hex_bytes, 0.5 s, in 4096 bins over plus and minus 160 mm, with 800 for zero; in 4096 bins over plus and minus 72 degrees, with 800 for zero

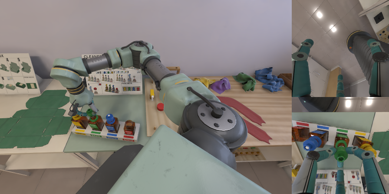R -273 469 332, 0 100 0, -88 0 48, 28, tips 0 -21 146, 21 12 146, -19 11 146. L -483 310 -246, 0 100 0, 14 0 99, 142, tips 0 82 147, 71 -41 147, -71 -41 147. Base. Head -52 47. Camera 658, 0 74 68, 100 0 0

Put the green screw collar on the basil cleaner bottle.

7FC7FB8947FA7EF801E72800800800800800800800800800800800800800800800000800800800800800800800800800800800800800800
